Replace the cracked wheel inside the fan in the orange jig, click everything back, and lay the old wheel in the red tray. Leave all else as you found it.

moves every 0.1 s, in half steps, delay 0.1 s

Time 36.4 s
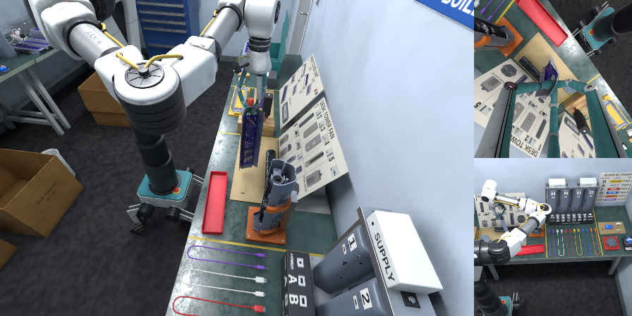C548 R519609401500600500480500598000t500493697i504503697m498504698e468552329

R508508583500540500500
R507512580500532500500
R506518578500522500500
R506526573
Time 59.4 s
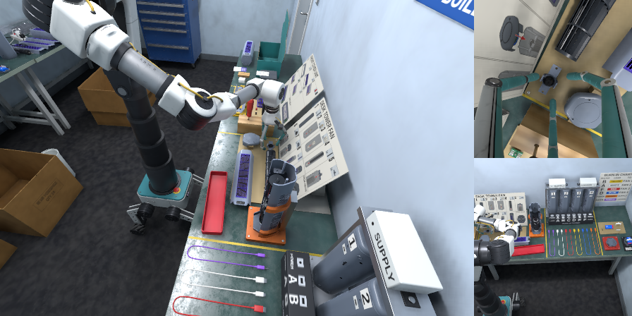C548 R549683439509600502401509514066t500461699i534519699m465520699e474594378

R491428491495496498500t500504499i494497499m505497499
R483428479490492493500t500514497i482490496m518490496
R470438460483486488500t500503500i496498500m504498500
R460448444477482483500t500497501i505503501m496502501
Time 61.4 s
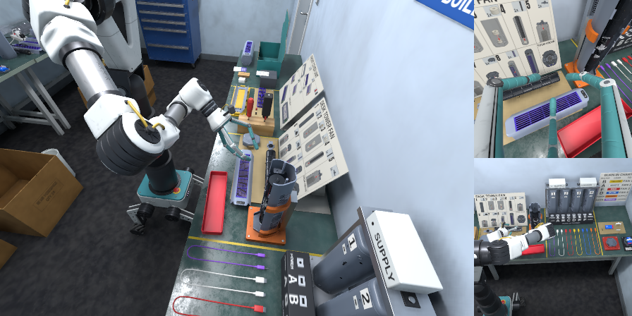C548 R518645382570562463432539437061t500464699i532518699m468518699e451579325

R466494412469474477500
R471504410469474477500e407474438
R478512409469474477500e402478444
R482520406467474476500e400482450
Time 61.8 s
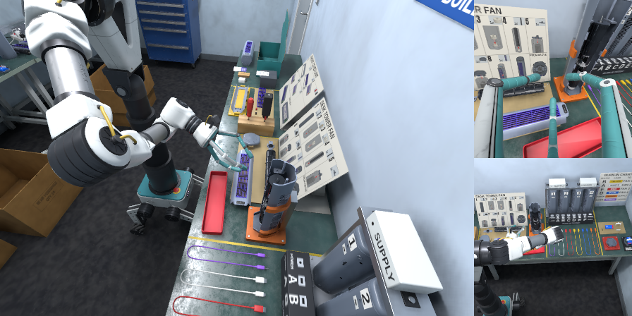C548 R513643367582545465448534422061t500464699i532518699m468518699e438574314

R486524406467474476500e414478458
R487528404467472476500e421478466
R489528403469472477500e430476470
R489528403469472477500
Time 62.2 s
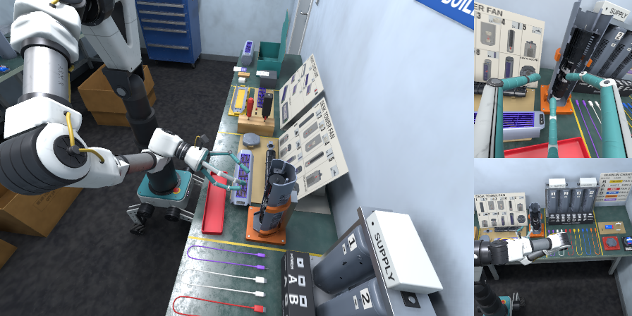C548 R512646351592527471464524410061t500464699i532518699m468518699e424571308

R494528407469474477500
R501528417470474480500
R519528438472476480500
R532526460475478482500
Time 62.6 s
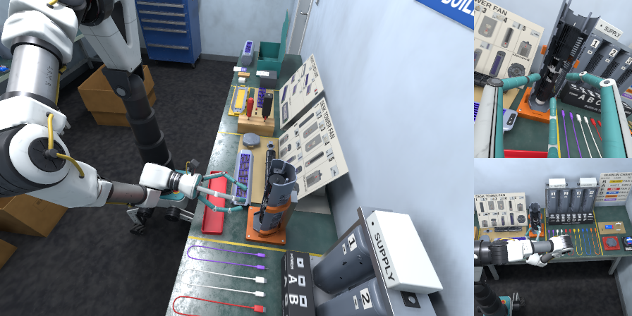C548 R512650337598510482481511402061t500464699i532518699m468518699e417569305

R535520481480482486500
R530514492487488490500
R518506499492494494500
hold
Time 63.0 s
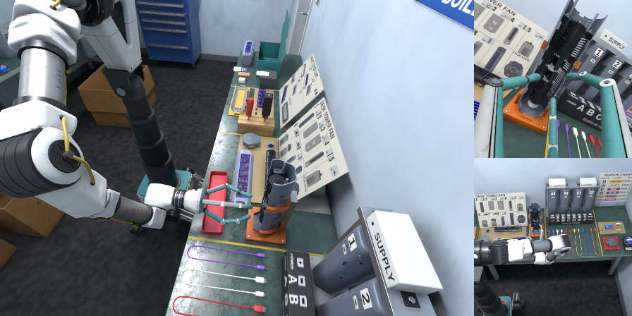C548 R517654333600501491491501400061t500464699i532518699m468518699e421573307

hold
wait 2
R504496502
R513498501
R526498501
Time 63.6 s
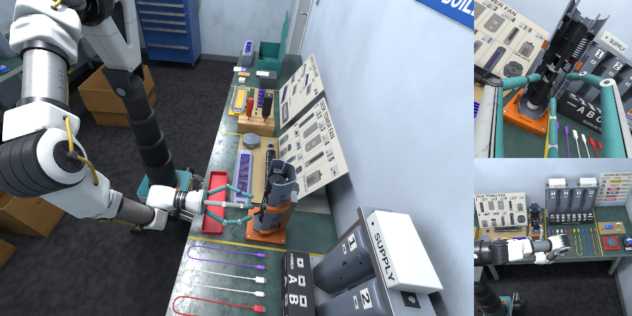C548 R518654333600500492492500400061t500464699i532518699m468518699e422573308

R538498500
R547496497
R550496496
R547496499
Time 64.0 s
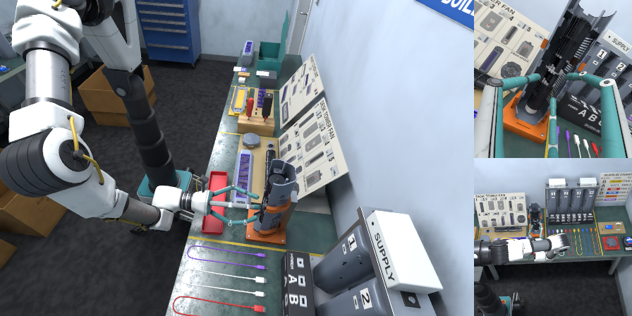C548 R524654333600500492492500400061t500464699i532518699m468518699e424574309

R538496500e523500508
R526496501
R515498500
R508496502
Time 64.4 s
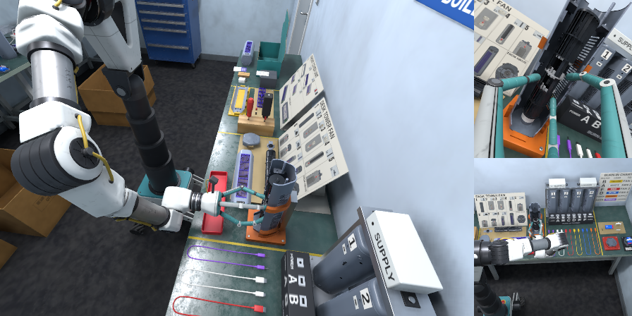C548 R531654332600500492492500400061t500464699i532518699m468518699e427575310

hold
hold
Ri496498500m505498500
Ri491495500m510495500
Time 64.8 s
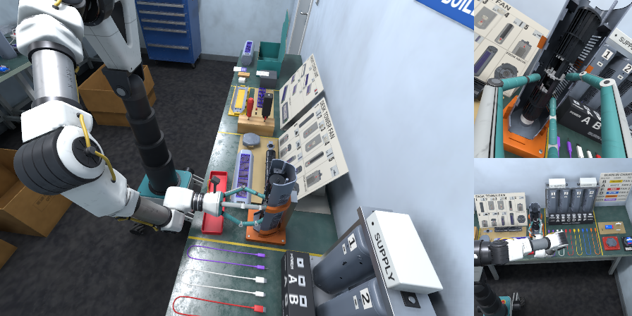C548 R531654332600500492492500400061t500464699i532518699m468518699e428575310

Ri490494500m510494500
Rt500506499i494496499m506496498
Rt500520496i481488494m520488493
Rt500533491i466480486m534479485
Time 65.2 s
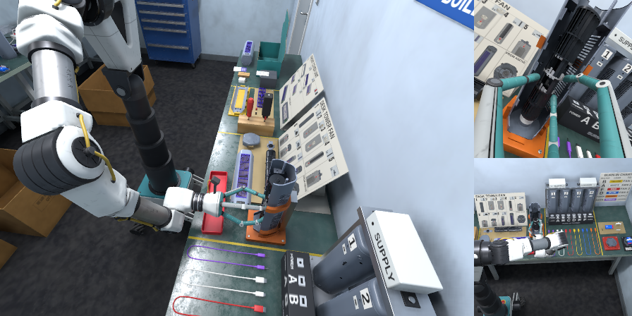C548 R532654332600500492492500400051t500463699i525516699m476516699e428574310

Rt500536489i463477483m536477483
Rt500538488i463475482m531475484
Rm522475488
R499500502502500501500
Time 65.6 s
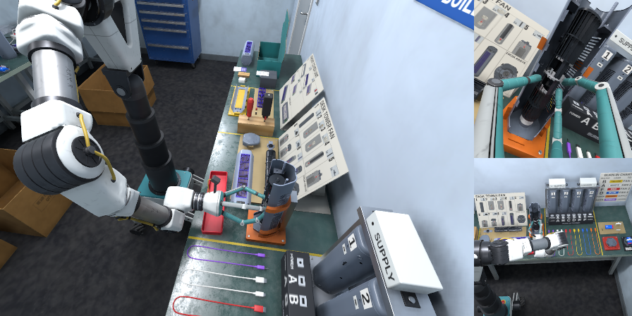C548 R532654332600500492492499400036t500467698i517517698m498516693e428574310

Ri468474483m515476490
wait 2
R500498500
R500496500
R500492500
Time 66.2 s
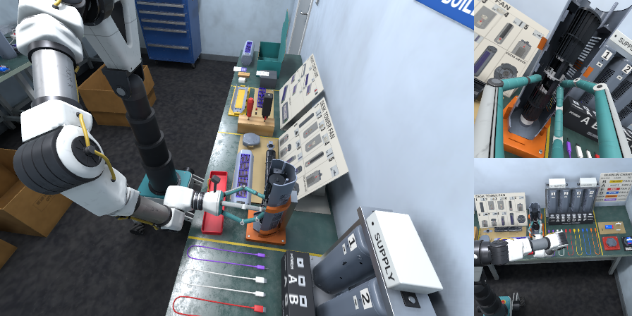C548 R531654332600500491491499400034t500467698i513516697m502515692e428575310

R500488500
R497484501
R495480502
R486484502t500537489i476476486
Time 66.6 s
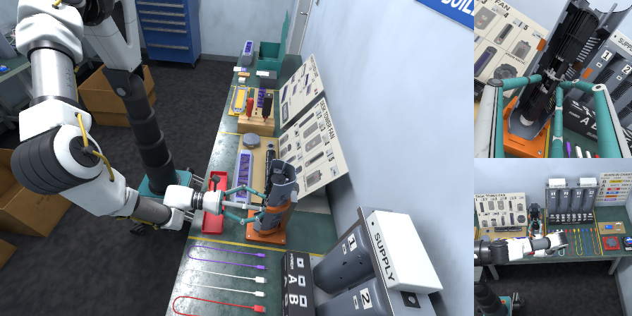C548 R532653332600501491491500400031t500467698i509515696m502515692e427574310

R478488501
R470490504
R462492507500500500500
R451490506
